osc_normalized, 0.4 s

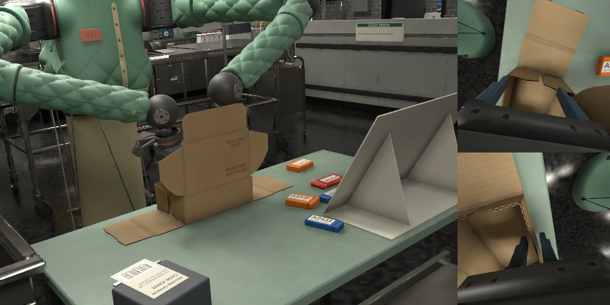R 730 44 49, -3 17 -98, -98 -20 0, 25. L 752 178 85, -3 0 -100, 96 28 -3, 98. Base. Camera 1934 -335 504, -88 38 -28, 41 91 -6

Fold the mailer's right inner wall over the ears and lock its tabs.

[0.112, -0.210, 0.329, -0.022, 0.022, -0.260, 0.55, -0.003, 0.000, 0.003, 0.000, 0.000, 0.000, -0.78, 0.000, 0.000, 0.000]
